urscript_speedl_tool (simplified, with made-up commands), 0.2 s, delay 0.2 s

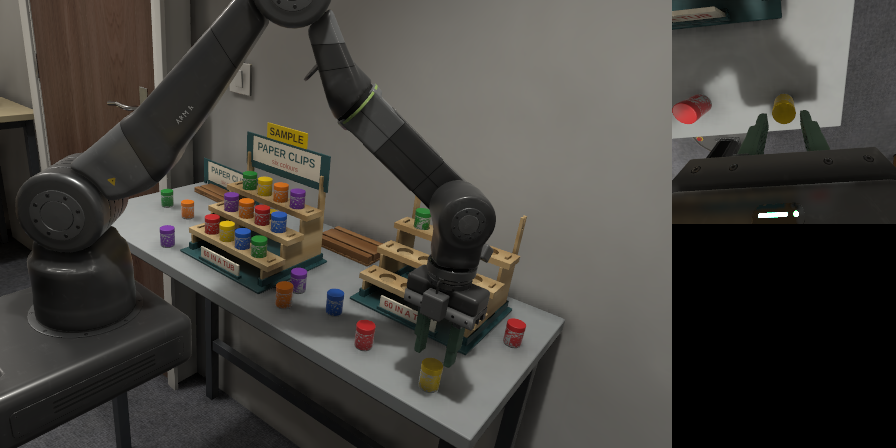R 193 469 661, 0 100 0, 78 0 -63, 40. Base. Camera 1358, 3 38 92, 100 -9 0

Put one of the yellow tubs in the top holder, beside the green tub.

speedl(in_tool([0.003, 0.002, 0.039, -0.05, -0.02, 0.00]), a=5)
rq_move(153)
set_base([0.000, 0.000, 0.00])
